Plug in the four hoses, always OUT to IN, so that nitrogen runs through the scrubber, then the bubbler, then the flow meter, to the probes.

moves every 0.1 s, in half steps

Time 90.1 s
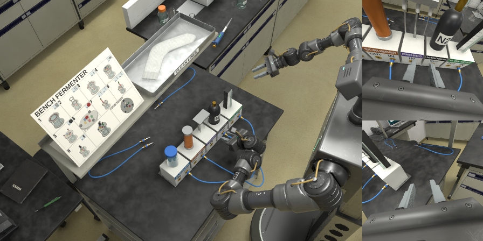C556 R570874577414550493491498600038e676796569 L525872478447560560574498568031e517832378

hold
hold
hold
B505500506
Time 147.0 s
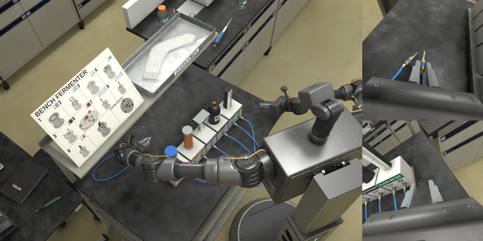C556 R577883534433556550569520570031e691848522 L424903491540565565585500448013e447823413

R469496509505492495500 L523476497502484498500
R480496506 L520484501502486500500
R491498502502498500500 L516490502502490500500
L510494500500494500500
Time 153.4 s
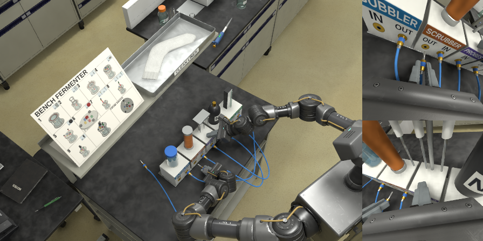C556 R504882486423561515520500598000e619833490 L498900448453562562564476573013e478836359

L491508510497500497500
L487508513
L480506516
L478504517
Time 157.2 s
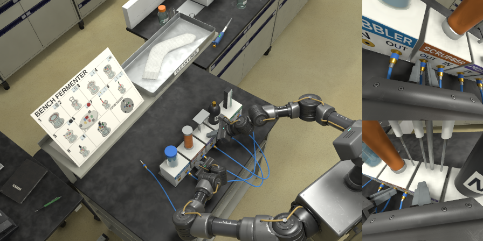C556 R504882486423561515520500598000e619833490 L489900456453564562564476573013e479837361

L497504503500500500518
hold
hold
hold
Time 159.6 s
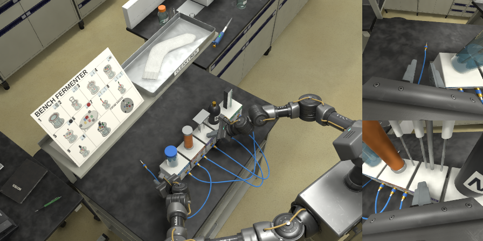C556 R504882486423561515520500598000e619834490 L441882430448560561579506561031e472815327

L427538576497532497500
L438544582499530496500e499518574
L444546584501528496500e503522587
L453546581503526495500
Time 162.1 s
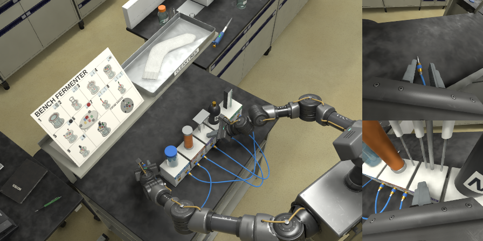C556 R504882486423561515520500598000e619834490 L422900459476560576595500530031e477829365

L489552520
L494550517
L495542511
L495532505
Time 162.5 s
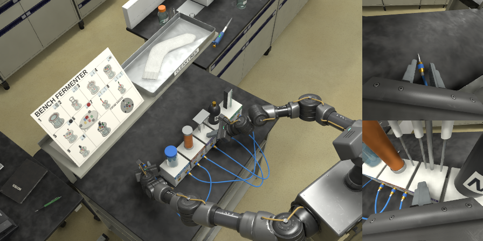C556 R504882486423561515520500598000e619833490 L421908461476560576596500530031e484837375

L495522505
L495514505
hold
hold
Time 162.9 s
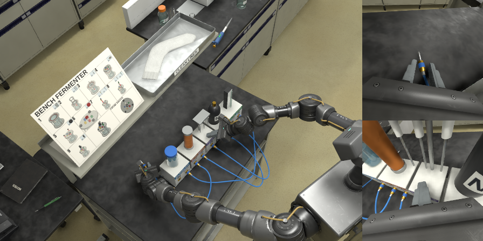C556 R504882486423561515520500598000e619833490 L421911462476560576595500530031e487840379

hold
L495506503500500500469
L497506503
hold
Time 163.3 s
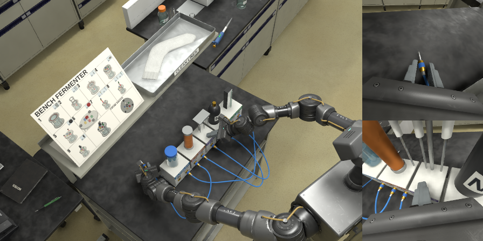C556 R504882486423561515520500598000e619834490 L421911462476560576595500530020e487840379

hold
hold
hold
R503532503 L495502503
R506522501499500494500 L496494501
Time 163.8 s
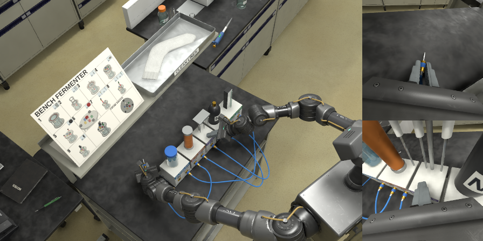C556 R504882486423562515520500598000e619833490 L421910462476560576595500530013e487840378

R505506497499500496500 L497484495
R505486489498498498500 L500472484
R496468472500496500500 L502466464500498498500
R485456451500496502500 L506462440500494498500
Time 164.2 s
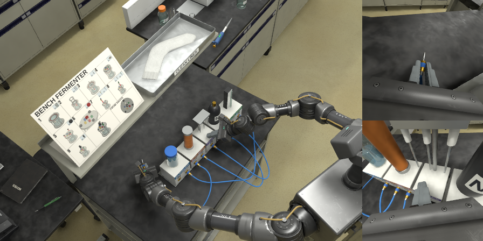C556 R503878482423562514518500598000e619832491 L421905457475560576595500531013e479833367

R469464429500494500500 L516468422498490500500
R451476417498496498500 L525478409498486500500
R439490418 L538488408498484500500
R431500427498502498500 L548494406498480500500
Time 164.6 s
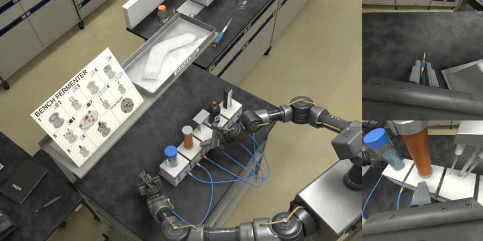C556 R493874466423563512516501599000e608829483 L426901438467562571591501542013e473825343

R434510446501504496500 L563492412498476500500
R444516465501506496500 L577494417498474502500
R459526482 L588496428498472502500e505484435
R472534496 L598496440498472502500
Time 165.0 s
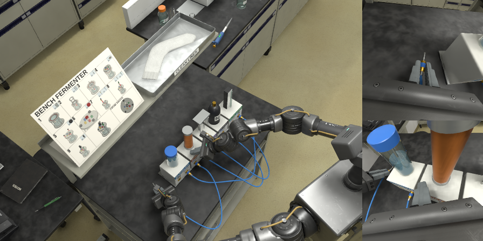C556 R482878459425564514519500598000e596828470 L442899421453562563581503559013e473821324

R485536503502502500500 L604496456498472500500
R493534505 L609496472500474500500
R498528502 L611492491502478500500
R500526502 L612492511502484498500
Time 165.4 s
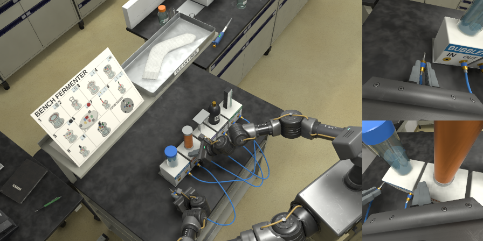C556 R480882459424563515519500598000e594830466 L464897416442562554570503572013e474824322

R502532502 L596496530504488499500
R503536505 L572504543504492499500
R503538507 L544514543
L517520541502498500500
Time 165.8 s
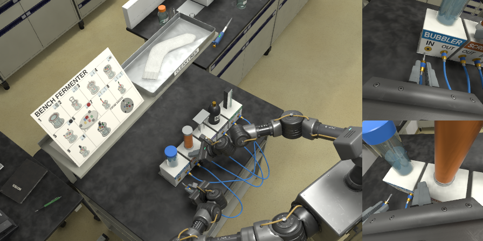C556 R480882459422561515519500598000e595831466 L478897423440560552566501575013e475831333

L499522531
R503538505498500491500 L491520521
L489516512
hold
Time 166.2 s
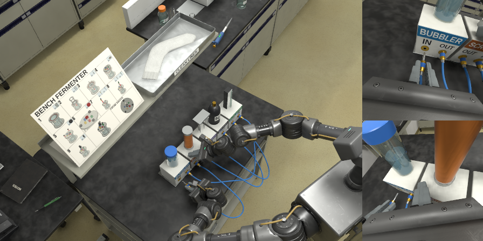C556 R480882459422561515519500598000e595831466 L477900427439560552566500575013e475834338

hold
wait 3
L495502503
hold
hold
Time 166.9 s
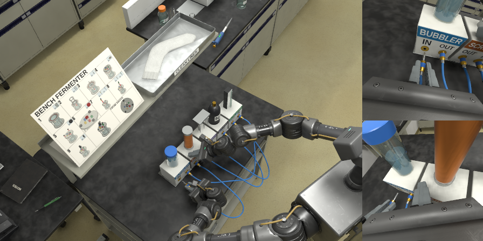C556 R480882459422561515520500598000e595831466 L477900427440560553566500575013e475834337

L495504503
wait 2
L493506505500500498500
L488508508
L483508512
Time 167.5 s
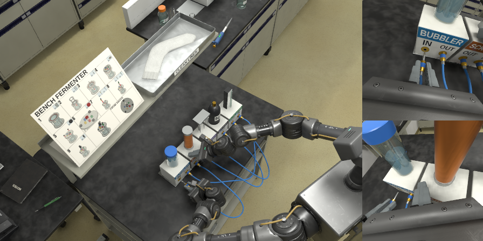C556 R480882459422561515520500598000e595831466 L476900427440560553566500575013e476834337

L480506516
L480504516
L480504516498500498500
L482504514
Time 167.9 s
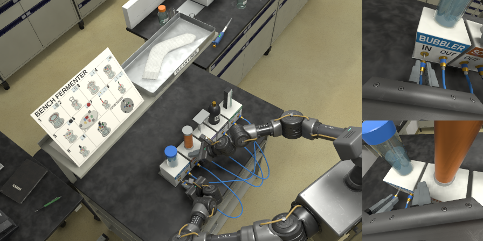C556 R480882459422561515520500598000e595831466 L473900430440560553566500575013e476835337

L485506513
hold
hold
hold
L482506514500500500500
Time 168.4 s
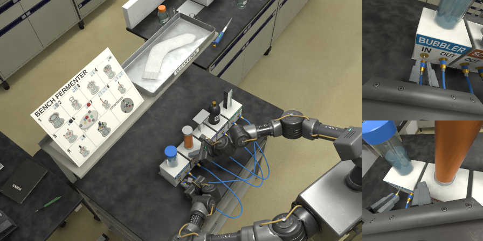C556 R480882459422561515519500598000e595831466 L472900431440561553566500575013e476835338

L473504520
L468504525
L466504525
L460504530
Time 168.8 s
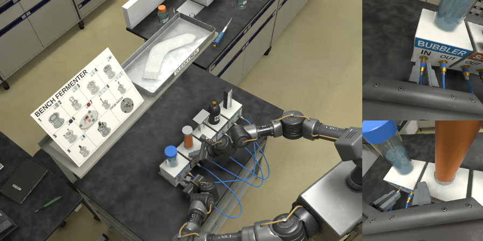C556 R481882458422561515519500598000e595832466 L471900432441562552566500575013e476835338

L456504533e498492518
L453504534
R495538511 L453504534
R497538512 L458502531
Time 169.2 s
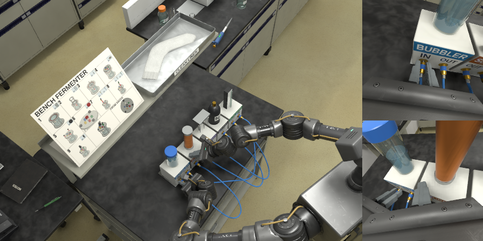C556 R481882458423561515519500598000e595831466 L469900434442563552567500574013e476835340

R496538509 L463502526
L474502517
R496538509 L484502509
L491502504
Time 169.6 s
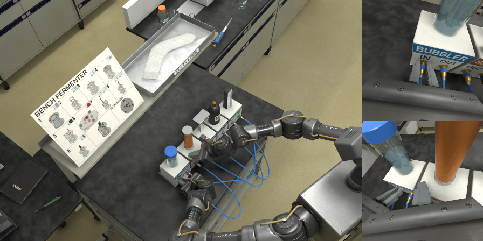C556 R481882459423561515519500598000e595831466 L468900434442562552567500575013e476835340

L498502500
L500502500
L500502500
R503538503 L498502498
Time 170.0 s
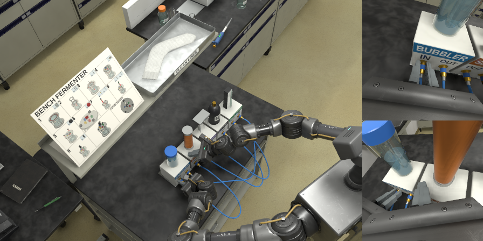C556 R480882459422561515520500598000e595831466 L468900434441561553566500575013e476834340

hold
L498502498
L496504501
hold
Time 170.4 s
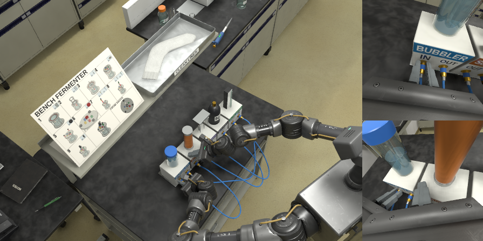C556 R480882459422561515520500598000e595831466 L468900434441561553566499575013e476834340

hold
R503538507
L495504503
hold
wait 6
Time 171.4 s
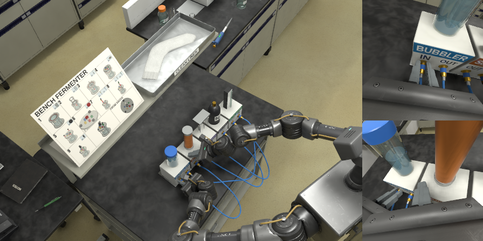C556 R480882459422561515519500598000e595831466 L468900434440561553566500575013e476835340

L495506503500500500510
L495506503500500500508
hold
hold
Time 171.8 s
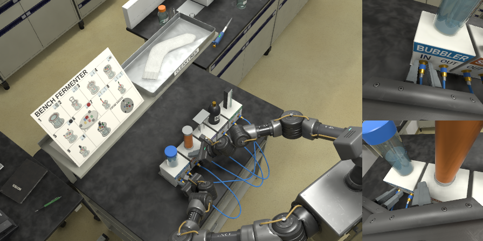C556 R480882459422561515519500598000e595831466 L468900434440560553566500575021e476835340

L497504503
R503540507 L507504495
R504542509 L516506485
R505544507 L521508478
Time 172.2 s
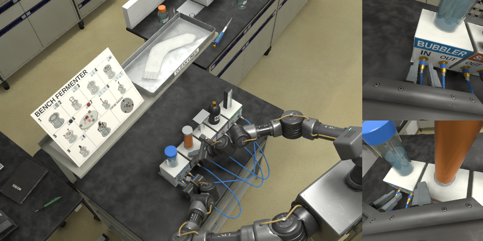C556 R480882459422561515519500598000e595831466 L471900432440560553566500575021e476835339

R505546507 L519508480
R503548507 L510508490
hold
hold
hold
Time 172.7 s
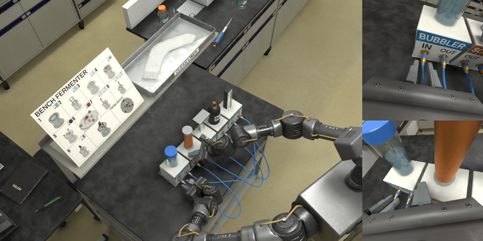C556 R480882459422560515519500598000e595832466 L474901429440560553566500575021e476835338

L493506503500500500479
hold
hold
L495506505498500498500
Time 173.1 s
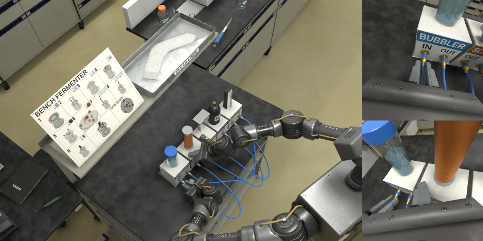C556 R480882459422560515519500598000e595832466 L474901429440560553566500575009e476834338

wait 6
L493510505
hold
hold
hold
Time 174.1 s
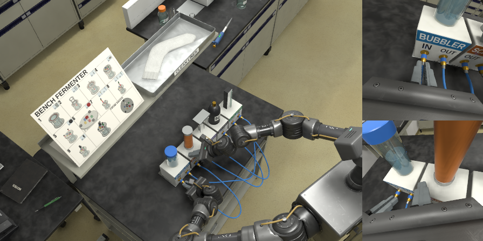C556 R480882459422560515519500598000e595832466 L474901429440560553566500575007e476835338

L485508513
L475508519
L468508523
L461508528
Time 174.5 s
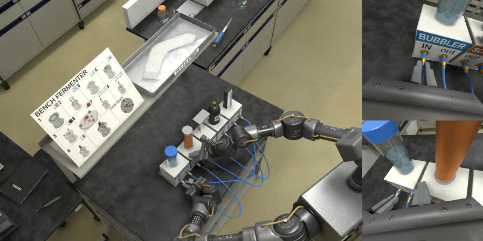C556 R481882458422561515519500598000e595832466 L474901429441562553567500575008e476835337

L456508533
L456506533
L456506531
L461506528
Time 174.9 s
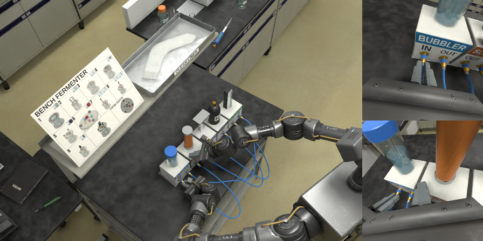C556 R481882458422561515519500598000e595832466 L473901430442562552567500574007e476835338

L468506521
L478506514
L488508508
L496508501
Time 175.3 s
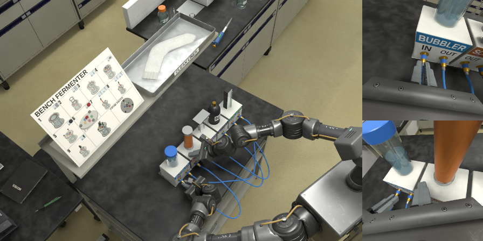C556 R480882459422561515520500598000e595832466 L473901430441561553566500575007e476835338

L498508502
R503548507 L498508502
hold
R501548504 L496508501
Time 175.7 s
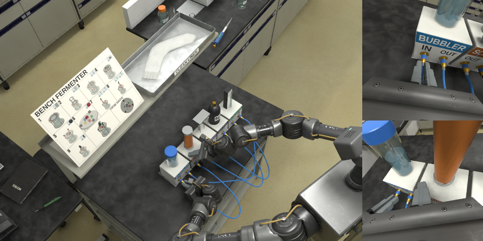C556 R480882459422560515520500598000e595832466 L473901430440560553566500575007e476835338

hold
R503548507
L495506503
hold
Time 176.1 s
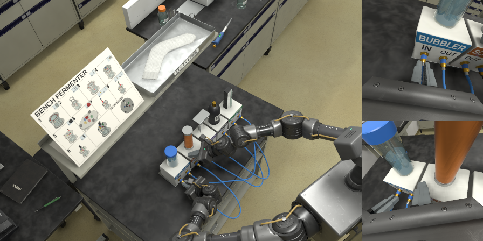C556 R480882459422560515519501598000e595832466 L473901430440560553566499575007e476835338

hold
hold
L495506503
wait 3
L495506503500500500524
hold
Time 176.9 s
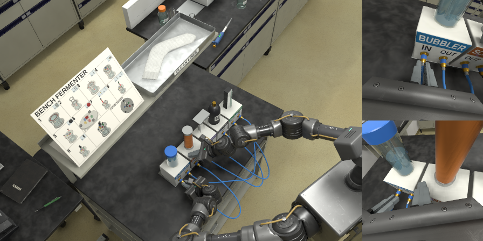C556 R480882459422560515519500598000e595832466 L473901430440560553566500575016e476835338

hold
hold
R503546507 L493504503
R505536507500500490500 L498498500
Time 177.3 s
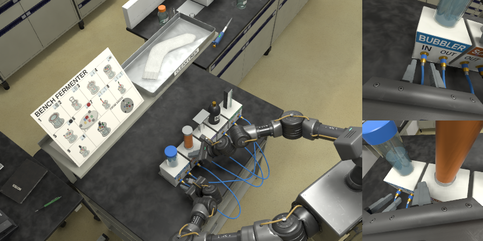C556 R480882458422561515519500598000e595831466 L473900430440560553566500575031e476835338

R509522506500500492500 L503488495
R516502504499500496500 L508476492
R525480500498500498500 L510464490500500498500
R543458493498500500500 L510456482
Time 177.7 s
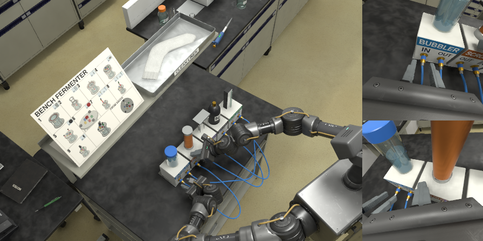C556 R484880459422561515520500598000e598831470 L475895428441561553566499575031e475833335

R565444484500500502540 L509450471500502498500
R588454475500500500540 L502446455500504498500
R599464469500498500540 L493446443502504498528
R600470466498498500540 L488450438502504498500
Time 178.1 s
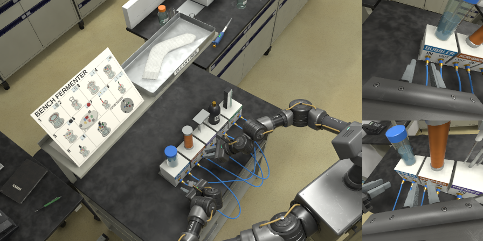C556 R502870454422561515519501598029e607831481 L474884418443561555568497573041e475828325

R599470461498498500538 L489456440502506498500
R590472463500498500500 L494466455
R577476468 L499478469500502498500
R556484480
